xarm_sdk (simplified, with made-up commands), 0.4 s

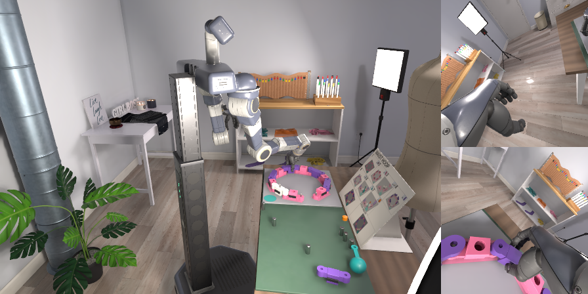R 507 70 50, 0 0 -100, 26 97 0, 30, tips 15 22 124, 25 67 125, 7 68 125, -10 43 56, -22 42 51. L 303 471 212, 0 0 -100, -100 -8 0, 49, tips 15 -15 124, 21 -79 125, 4 -79 125, -12 -79 122, -28 -81 109. Base. Camera -400 -1278 849, 31 87 -38, 94 -35 -4
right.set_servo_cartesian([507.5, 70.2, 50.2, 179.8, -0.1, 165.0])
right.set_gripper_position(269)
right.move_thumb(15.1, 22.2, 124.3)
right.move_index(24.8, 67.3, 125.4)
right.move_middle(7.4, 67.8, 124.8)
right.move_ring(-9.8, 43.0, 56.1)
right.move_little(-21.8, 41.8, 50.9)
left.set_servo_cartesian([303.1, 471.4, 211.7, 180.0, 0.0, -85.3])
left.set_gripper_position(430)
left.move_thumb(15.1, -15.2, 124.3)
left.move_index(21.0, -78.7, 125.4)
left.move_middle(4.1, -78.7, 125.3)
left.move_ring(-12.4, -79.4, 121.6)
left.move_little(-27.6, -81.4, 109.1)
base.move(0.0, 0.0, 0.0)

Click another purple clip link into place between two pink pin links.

right.set_servo_cartesian([506.5, 69.8, 45.2, 179.9, -0.1, 165.1])
right.set_gripper_position(331)
right.move_thumb(15.5, 18.3, 124.1)
right.move_index(24.9, 71.7, 125.5)
right.move_middle(7.4, 72.1, 124.9)
right.move_ring(-10.0, 42.9, 56.0)
right.move_little(-21.3, 41.4, 51.2)
left.set_servo_cartesian([302.8, 471.3, 211.5, 179.9, 0.0, -85.3])
left.set_gripper_position(432)
left.move_thumb(15.3, -14.7, 124.1)
left.move_index(21.0, -79.0, 125.5)
left.move_middle(4.1, -78.2, 125.4)
left.move_ring(-12.5, -79.2, 121.6)
left.move_little(-27.5, -81.3, 109.1)
base.move(-0.1, 0.0, 0.0)
